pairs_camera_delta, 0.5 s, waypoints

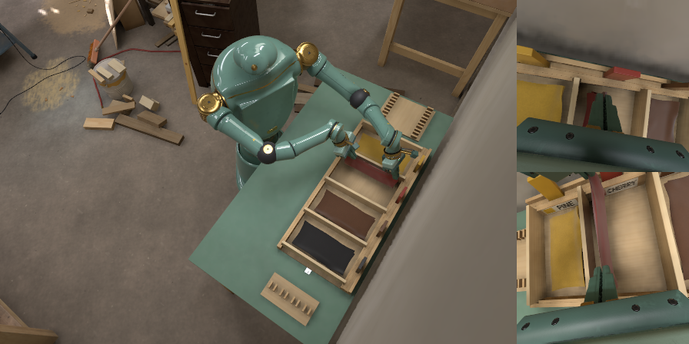R 428 -72 1651, 57 49 66, -48 85 -22, 2. L 596 17 1589, 32 73 61, -63 64 -44, 2. Base. Camera 2396, -9 -45 -89

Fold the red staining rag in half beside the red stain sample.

R: position x=-14 y=+31 z=+11 rotation rx=-1.9 ry=-0.5 rz=+2.1 grip=-2 | L: position x=-15 y=+31 z=+10 rotation rx=+0.1 ry=+0.1 rz=-0.5 grip=-1 | base forward=+0 left=+0 turn_left=+0.0
